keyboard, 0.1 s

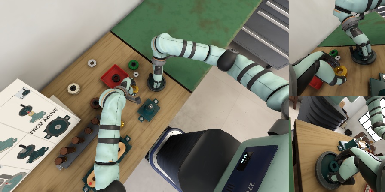R 108 692 286, 0 100 0, -12 0 -99, 37, tips 13 14 104, 18 64 105, 4 64 105. L -7 649 229, 40 92 4, 11 -1 -99, 34, tips 13 -16 104, 18 -60 105, 4 -65 106. Base. Camera 710, 6 96 29, 100 -6 0

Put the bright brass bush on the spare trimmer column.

L> d4 r22 s4 q2 x15 thumb 0 -2 0 index 0 2 0
